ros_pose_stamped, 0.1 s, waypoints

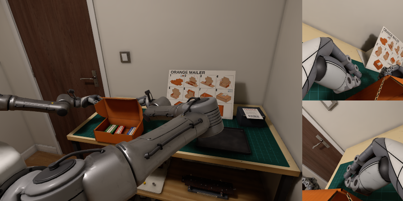R 778 -41 998, -6 95 -31, 100 5 -3, 0, tips 17 44 133, 25 55 135, 7 54 135, -11 55 131. L 752 114 998, -2 -95 -30, -100 1 2, 0, tips 17 -43 135, 25 -56 136, 6 -55 135, -11 -55 132. Base. Camera -43 -444 1419, 86 30 -41, 29 -95 -7
right_pose: {position: {x: 0.7783, y: -0.0412, z: 0.9980}, orientation: {x: -0.564, y: -0.580, z: -0.394, w: 0.436}}
right_gripper: {position: 0.0000}
right_thumb: {thumb_x: 0.0175, thumb_y: 0.0437, thumb_z: 0.1335}
right_index: {index_x: 0.0250, index_y: 0.0546, index_z: 0.1352}
right_middle: {middle_x: 0.0068, middle_y: 0.0539, middle_z: 0.1347}
right_ring: {ring_x: -0.0109, ring_y: 0.0554, ring_z: 0.1311}
left_pose: {position: {x: 0.7525, y: 0.1135, z: 0.9985}, orientation: {x: 0.573, y: -0.569, z: 0.408, w: 0.426}}
left_gripper: {position: 0.0000}
left_thumb: {thumb_x: 0.0173, thumb_y: -0.0433, thumb_z: 0.1347}
left_index: {index_x: 0.0251, index_y: -0.0558, index_z: 0.1361}
left_middle: {middle_x: 0.0062, middle_y: -0.0549, middle_z: 0.1355}
left_ring: {ring_x: -0.0113, ring_y: -0.0553, ring_z: 0.1317}
base: {forward: 0.0000, left: 0.0000, turn_left: 0.000}

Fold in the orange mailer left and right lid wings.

right_pose: {position: {x: 0.7710, y: -0.0360, z: 0.9968}, orientation: {x: -0.565, y: -0.579, z: -0.395, w: 0.436}}
right_gripper: {position: 0.0180}
right_thumb: {thumb_x: 0.0149, thumb_y: 0.0295, thumb_z: 0.1346}
right_index: {index_x: 0.0265, index_y: 0.0703, index_z: 0.1363}
right_middle: {middle_x: 0.0068, middle_y: 0.0702, middle_z: 0.1358}
right_ring: {ring_x: -0.0115, ring_y: 0.0712, ring_z: 0.1317}
left_pose: {position: {x: 0.7521, y: 0.1138, z: 0.9987}, orientation: {x: 0.570, y: -0.573, z: 0.409, w: 0.423}}
left_gripper: {position: 0.0188}
left_thumb: {thumb_x: 0.0148, thumb_y: -0.0291, thumb_z: 0.1347}
left_index: {index_x: 0.0256, index_y: -0.0679, index_z: 0.1360}
left_middle: {middle_x: 0.0062, middle_y: -0.0702, middle_z: 0.1354}
left_ring: {ring_x: -0.0113, ring_y: -0.0726, ring_z: 0.1327}
base: {forward: -0.0004, left: -0.0002, turn_left: 0.000}
